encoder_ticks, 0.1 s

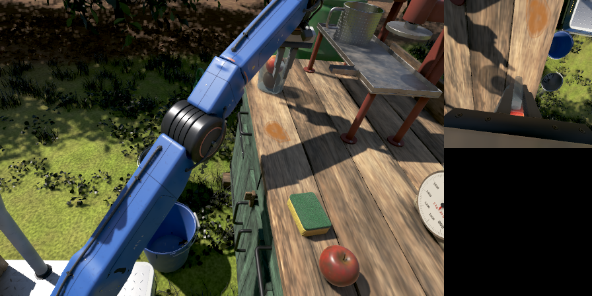R joints -48 44 20 7 108 -40, 840 611 963, 1 18 -98, -100 -1 -1, 22. Camera 572 -262 1392, 8 74 -67, 100 -3 9
1501,2548,2275,2125,3277,1594,22

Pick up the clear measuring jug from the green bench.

1500,2546,2280,2124,3274,1593,0
